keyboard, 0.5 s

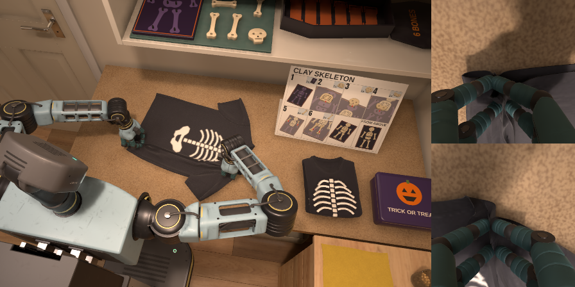R 57 1149 490, 0 100 0, -34 0 -94, 0, tips 18 -21 129, 19 -5 127, -19 -3 128, -19 -18 130. L -325 1148 625, 10 99 -4, 42 -1 91, 0, tips 19 -7 125, 19 -16 128, -19 -7 133, -19 10 133. Base. Camera 1164, 0 88 47, 100 0 0

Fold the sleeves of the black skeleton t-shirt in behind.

R> d1 r19 ring 0 1 -1 L> r18 w1 i1 q1 j2
